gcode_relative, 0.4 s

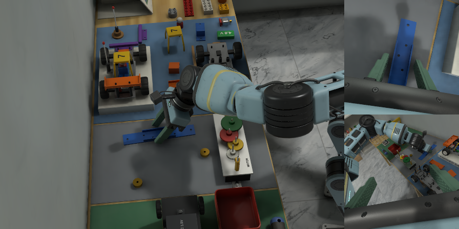R 409 -38 1157, 15 87 -48, 97 -22 -10, 110. L 664 330 800, 50 20 -84, 37 -93 0, 52. Base. Camera 373 1171 1887, 18 -63 -75, -97 -23 -5

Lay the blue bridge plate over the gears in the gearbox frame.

T2 G91 G1 X0.0 Y0.0 Z0.0 A0.0 B0.0 C0.0 S21.6
